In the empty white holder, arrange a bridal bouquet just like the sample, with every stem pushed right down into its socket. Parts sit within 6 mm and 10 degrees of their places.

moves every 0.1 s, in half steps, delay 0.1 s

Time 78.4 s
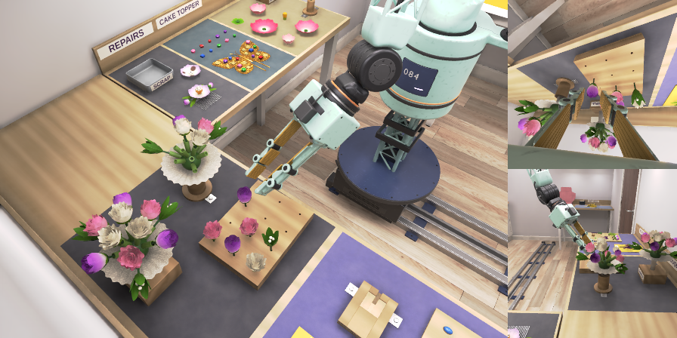C550 R499667381435571473538500407042e586503445

R472530487499500502472
R482518494
R489510495
hold
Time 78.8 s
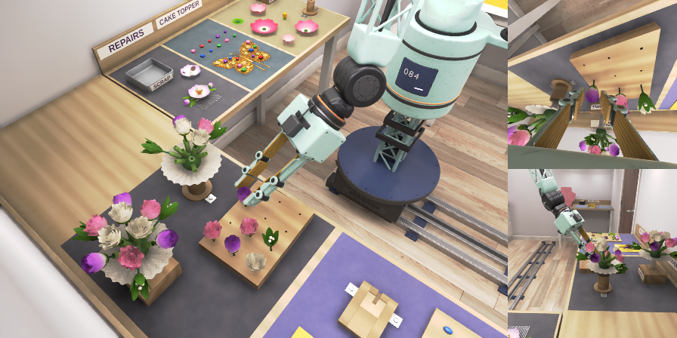C550 R494672378434571473538500407039e582508443

hold
hold
hold
hold
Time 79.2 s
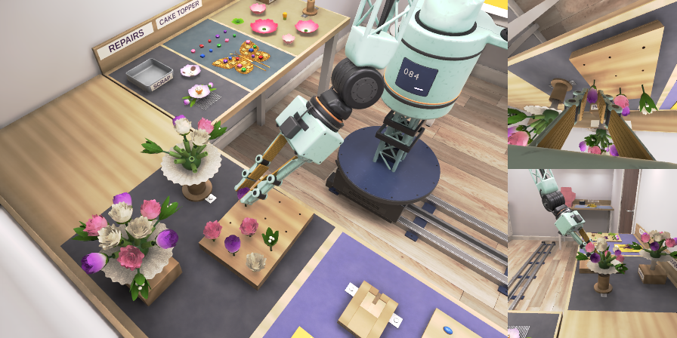C550 R494672378434570473538500407022e582508443

hold
hold
hold
hold
R500492500
